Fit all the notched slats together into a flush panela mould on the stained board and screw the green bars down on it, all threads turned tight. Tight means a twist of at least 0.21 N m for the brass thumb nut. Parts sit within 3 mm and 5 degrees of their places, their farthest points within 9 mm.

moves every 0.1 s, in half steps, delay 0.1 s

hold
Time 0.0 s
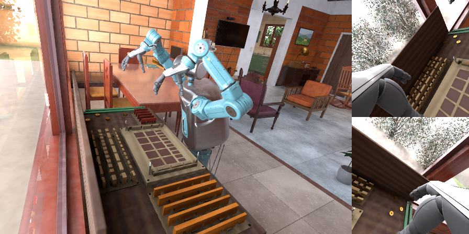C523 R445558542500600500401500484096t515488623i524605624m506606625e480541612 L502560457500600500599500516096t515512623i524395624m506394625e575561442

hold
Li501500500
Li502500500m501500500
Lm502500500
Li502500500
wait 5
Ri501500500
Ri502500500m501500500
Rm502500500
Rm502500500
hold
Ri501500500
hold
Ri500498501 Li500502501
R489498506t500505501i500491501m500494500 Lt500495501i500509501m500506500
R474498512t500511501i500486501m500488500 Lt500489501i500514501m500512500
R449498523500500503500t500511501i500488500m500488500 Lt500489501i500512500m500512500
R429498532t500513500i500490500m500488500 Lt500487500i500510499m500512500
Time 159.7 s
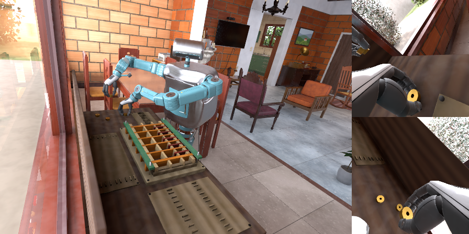C523 R401612572500600500433500426023t516526624i523564625m507563625e414567663 L427646575499600500600501497025t515473625i524434626m507433626e506594526

R502500499500498500500 Lt501492498i499502499m500503498
R507500492500488500500 Lt501487497i499503499m499505498
R511498484500476500500 L500498500
R519498476500462500500 L500480500i500505498
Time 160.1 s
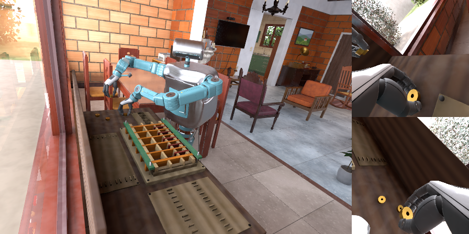C523 R402612571500600500437500422023t516526624i523564625m507563625e414567663 L427646575499600500600501497023t515472624i524434626m506433625e506594526

R526498468500450500500 L502458499
R531496462500442500500 L511436484500492500500m500506498
R532496459499438498500 L525422467500482500500i499505499
R532496459499436498500 L538428447500472500500e516462451
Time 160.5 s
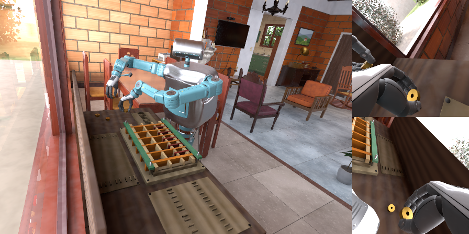C523 R407612564500600501470501405023t516526624i523564625m507563625e412567660 L428636573499600500600501501023t515472624i524434625m506434625e506590524

R533496461498436501500 L548442437502464499500e522458446
R533498461498436501500 L552456432500460497500e525464447
R532498459500436500500e488498444 L552466429499460498500e527456450
R532498459500436500500e490498436 L552474429499460498500e530462453
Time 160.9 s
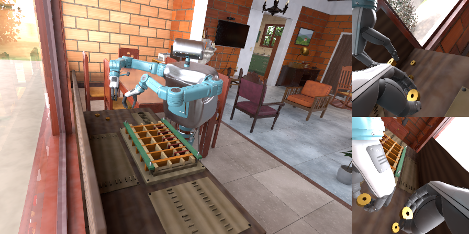C523 R414611555500600500517500401023t516526624i523564625m507563625e410567652 L438625560499600500597501526023t515472624i524434625m506434625e511583513

R533498461500436500500 L552476429499460498500e531474457
R533500461500436500500 L550480430500460500500e533488461
R532500459498438501500 L550482430500460500500e534492462
R533500461498438501500 L552484429500462497500e534494465
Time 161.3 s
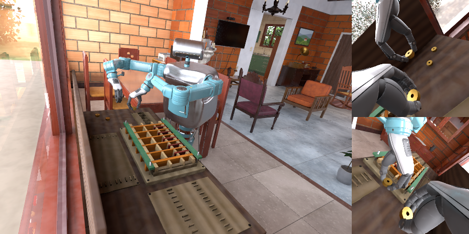C523 R421611546501600500560500420023t516526624i523564625m507563625e408567637 L449619545499600500585501553023t515472624i524434625m506434625e517577503

R533502461500436500500 L553486431500462497500e535492467
R532502459500436500500 L550488430499460498500e538474467
R533504458500436500500 L550490430499460498500e539454469
R533506461500438503500 L553490431499460498500e542446469
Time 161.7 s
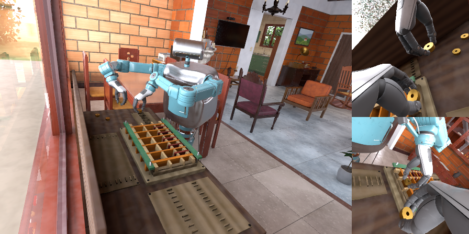C523 R428611538501600500590499455023t516526624i523564625m507563625e410569618 L460617530499600500566501575023t515472624i524434625m506434625e525574495

R533512461500438503500 L553490431500462500500e544446472
R531516462500440500500 L550492430500462500500e545446477
R528522464500444500500t500510498i500495499 L550492430499462498500e543456481
R521528475498460501500 L552494432500460497500e544460482
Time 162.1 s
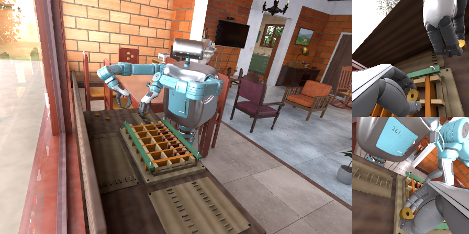C523 R435614529501600500600499499023t516526624i523564625m507563625e419570597 L471615515499600499542501591023t515472624i524434625m506434625e535563489

R512530486500476503500 L552496432502460499500e547466483
R504518495 L550496430500462500500e545470487
R500506497 L550496430499462498500e543476488
R499500498500500500500 L552498432499462498500e540482490
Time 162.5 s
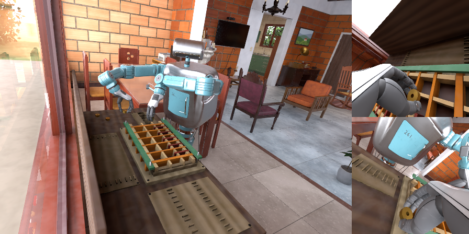C523 R437619527500600500599500515023t515526624i524563626m507563625e425572588 L482614500500600500515500599023t515472624i524434625m506434625e545556485

L552498432499460498500m501505499e541478492
L550500430500460500500e541486492
L550500430500462500500e543494491
L552502429499462498500
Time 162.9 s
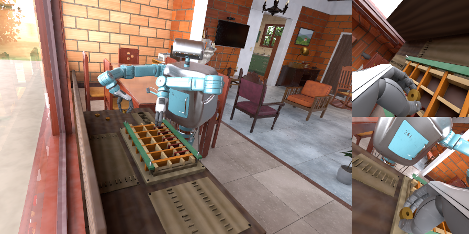C523 R437619526500600500599500515023t515526624i524563626m507563625e425572587 L493614485500600500486500599023t515472624i524434625m507433626e554552483

L550502430499462498500e535498494
L552506432500460500500e533488498
L552506432500462500500
L550510433499464498500
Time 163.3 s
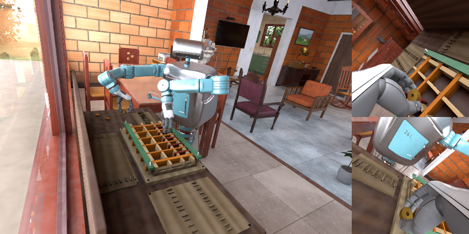C523 R437619526500600500599500515023t515526624i524563626m507563625e425572587 L502615472500600500461500592023t515472624i524434625m507433626e562551482

L545514439499466498500
L534516455500474500500
L522516469498482501500
L511510484
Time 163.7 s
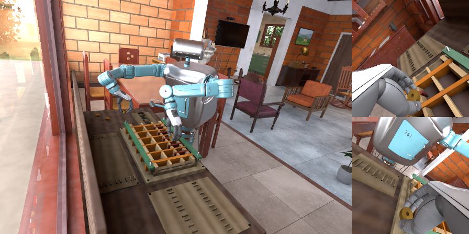C523 R437619526500600500599500515023t515526624i524563626m507563625e425572587 L512618459500600500439500579023t515472624i524434625m507433626e567554481

Rt502510498
hold
hold
B501503498
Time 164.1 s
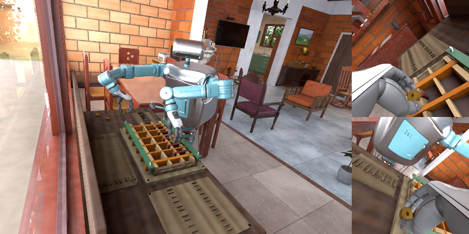C523 R437619527500600500599500515023t516526624i524564626m507563625e425572587 L513619457500600499437500578023t515472624i524434625m507433626e568555480

B502512490
B505525480
B509537470
B512546462
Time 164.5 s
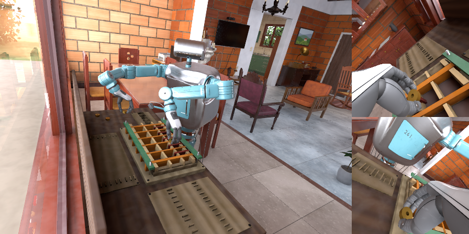C523 R438619525500600500599500511023t516526624i524564626m507563625e428572587 L511618453500600499441501581023t515472624i524434625m507433626e567555475

B513554456
B514559452
B515560450
B516559450
